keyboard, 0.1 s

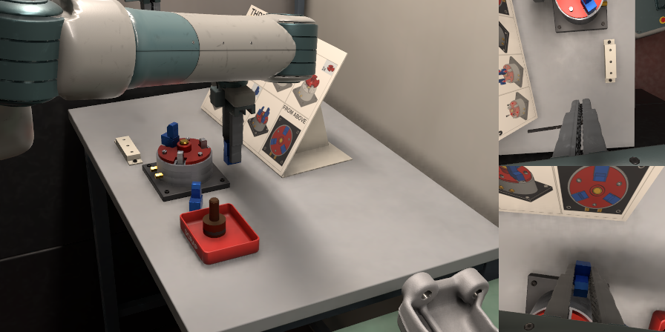R -27 685 1313, 0 100 0, 42 0 -91, 23. L -215 510 1497, 0 100 -1, -88 0 -48, 4. Base. Camera 735, 1 48 88, 100 -1 0

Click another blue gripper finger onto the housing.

R> a10 r20 s2 x23 L> x4
